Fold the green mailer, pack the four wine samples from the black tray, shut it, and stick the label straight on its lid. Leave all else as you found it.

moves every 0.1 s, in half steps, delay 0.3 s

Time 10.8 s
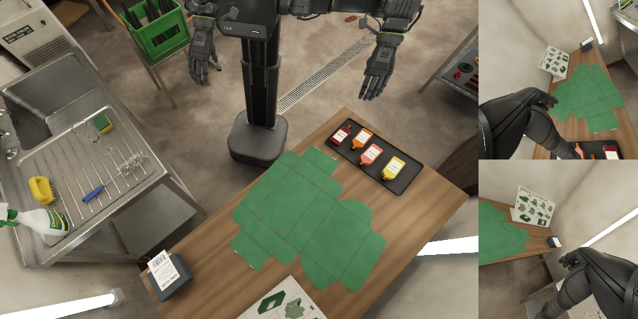C564 R469627378500600500476500403081t513490603i518589604m503590605r489590602l476588586e411563442 L589644380499600500523500597081t513510603i518411604m503410605r489410602l476412586e617633463

B539461589
B539462589
B538462588
B537463587
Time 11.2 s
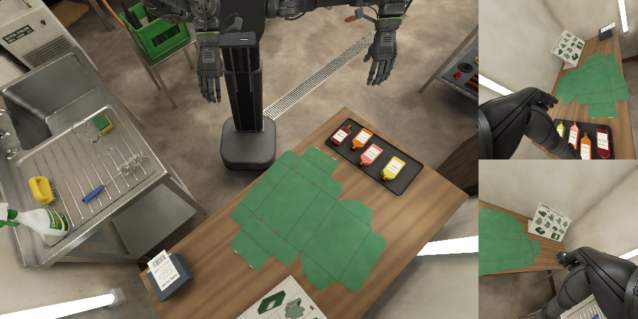C564 R478627364500600500502500400081t513490603i518589604m503590605r489590602l476588586e407563411 L594643396500600500498500600081t513510603i518411604m503410605r489410602l476412586e601633482

B536464584
B535465582
B533466578
B532467575
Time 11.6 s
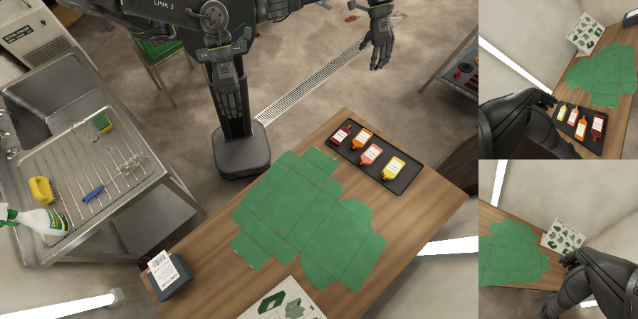C564 R491627351500600500526500403081t513490603i518589604m503590605r489590602l476588586e410563379 L595644411500600500474500596081t513510603i518411604m503410605r489410602l476412586e580633497

B530469570
B528471565
B525474560
B522476555
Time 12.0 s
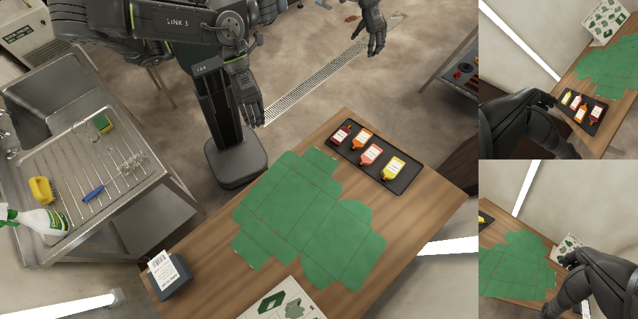C564 R503627344500600500546500411081t513490603i518589604m503590605r489590602l476588586e419563354 L593644424500600500454500589081t513510603i518411604m503410605r489410602l476412586e560634505

B520479549
B517481542
B515484535
B512487529
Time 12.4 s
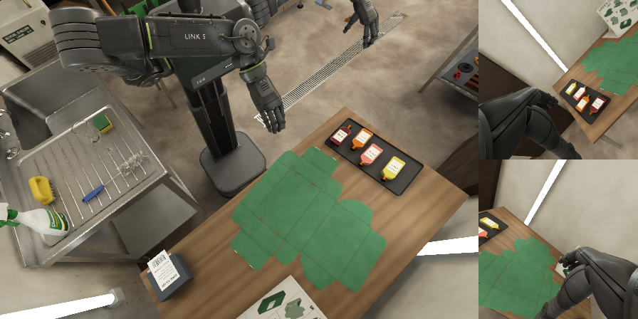C564 R513627341500600500558500418081t513490603i518589604m503590605r489590602l476588586e429563336 L590644432500600500442500582081t513510603i518411604m503410605r489410602l476412586e544634509

B509490522
B505493514
B503496507
hold
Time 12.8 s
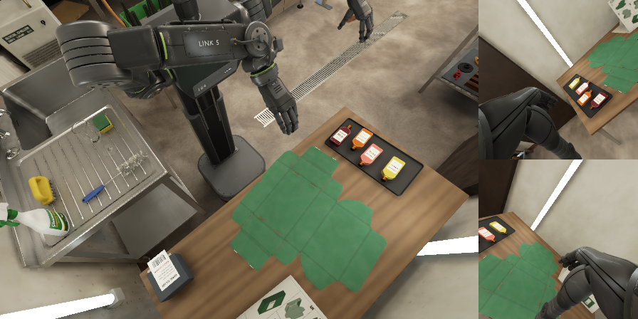C564 R519627339500600500565500424081t513490603i518589604m503590605r489590602l476588586e436563328 L588644437500600500435500576081t513510603i518411604m503410605r489410602l476412586e535634509

hold
hold
hold
hold
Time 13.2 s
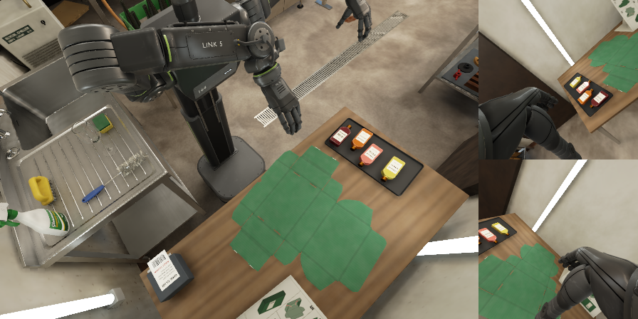C564 R519627339500600500565500424081t513490603i518589604m503590605r489590602l476588586e437563326 L587644438500600500434500575081t513510603i518411604m503410605r489410602l476412586e533634509

hold
hold
hold
hold
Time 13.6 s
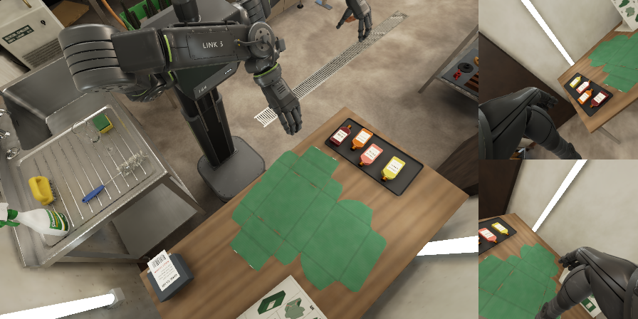C564 R519627339500600500565500424081t513490603i518589604m503590605r489590602l476588586e436563326 L587644438500600500434500575081t513510603i518411604m503410605r489410602l476412586e534633509

L498500500
L500504500499498502500
L502512501497494503500e501510496
L506522501494490508500e501520496
L513534501492486510500e501530494
L518548500491484515500e502536491
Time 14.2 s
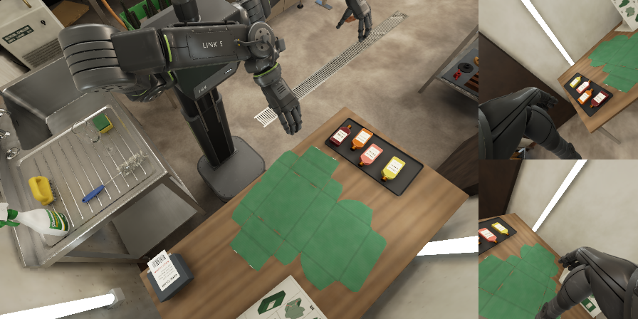C564 R519627339500600500565500424081t513490603i518589604m503590605r489590602l476588586e436563326 L588644438499600499434500575081t513510603i518411604m503410605r489410602l476412586e534634509

L521560495488480517500e503544487
L522574488486478520500e505554480
L522586480485476524500e506562476
L519598469486476526500e511568469
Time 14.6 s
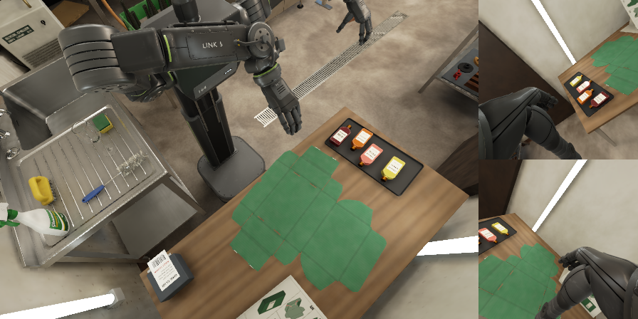C564 R519627339500600500565500424081t513490603i518589604m503590605r489590602l476588586e436563326 L590650437493600495429499570081t513510603i518411604m503410605r489410602l476412586e534639507

L517610453484478529500e515572459
L511620436487478530500e519578450
L504626417487482532500e523578441
L496628398491484531500e528578429
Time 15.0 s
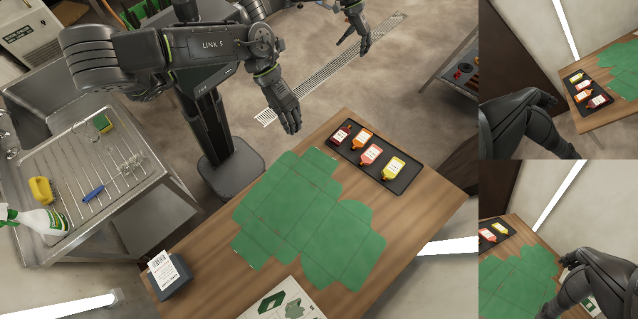C564 R519627339500600500565500424081t513490603i518589604m503590605r489590602l476588586e436563326 L593663434481597486421493561081t513510603i518411604m503410605r489410602l476412586e535649503

L487626380493488529500e532574420
L474622362496492526500e537570408
L464614346499498523500e542562401
L456604336502502518500e546552392
